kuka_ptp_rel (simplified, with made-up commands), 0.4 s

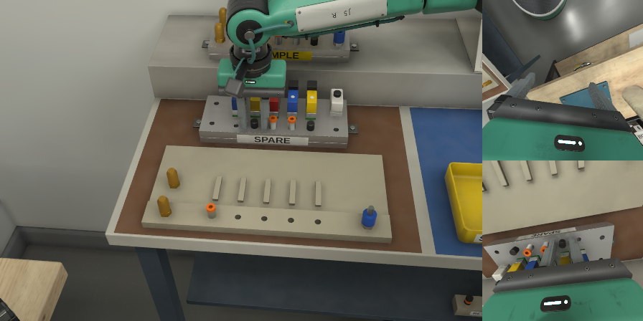R joints 84 38 -95 79 -93 81 -84, 687 -256 29, 0 0 -100, 82 57 0, 26. L joints 70 58 -51 117 -89 114 -124, 497 315 220, 0 0 -100, 0 100 0, 110. Torso joints 674. Base. Camera 226 255 636, 49 -50 -72, -75 -66 -5

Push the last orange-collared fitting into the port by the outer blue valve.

R: PTP_REL {A1 0.58, A2 0.20, A3 0.24, A4 0.34, A5 0.30, A6 0.66, A7 0.07}
R: GRIP(22.4)
